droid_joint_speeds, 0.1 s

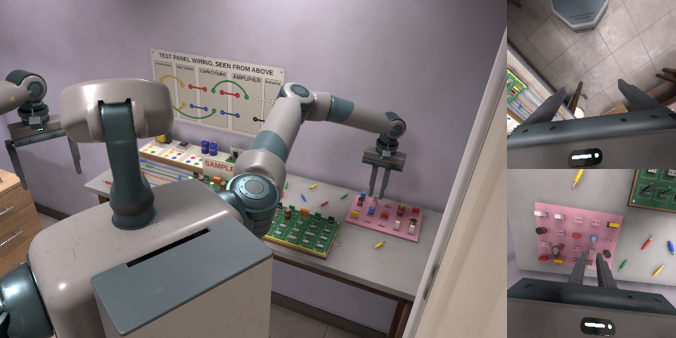R joints 105 49 99 76 75 73 122, 184 -877 76, 0 0 -100, 90 44 0, 23. L joints 104 17 -88 86 -77 97 -110, 624 28 254, 0 0 -100, 0 100 0, 128. Torso joints 648. Base. Camera -440 150 837, 68 -53 -51, -61 -80 2

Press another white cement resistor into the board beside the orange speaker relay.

[-0.10, 0.03, 0.16, -0.02, 0.04, -0.10, 0.00, 0.82, 0.00, 0.00, 0.00, 0.00, 0.00, 0.00, 0.00, 0.00, -0.001, 0.000, 0.000, 0.00]
